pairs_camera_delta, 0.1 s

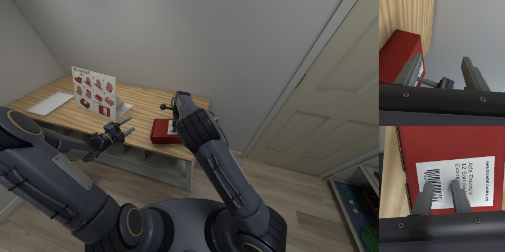R -90 13 762, -26 63 73, -1 -76 65, 28. L -318 -11 683, 47 -52 71, 0 -80 -59, 60. Base. Head 0 49. Camera 669, 0 -66 -75

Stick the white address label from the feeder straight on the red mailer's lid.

R: position x=+0 y=+4 z=+4 rotation rx=-0.5 ry=+0.0 rz=-0.1 grip=+1 | L: position x=+0 y=+0 z=+0 | base forward=+0 left=+0 turn_left=+0.0
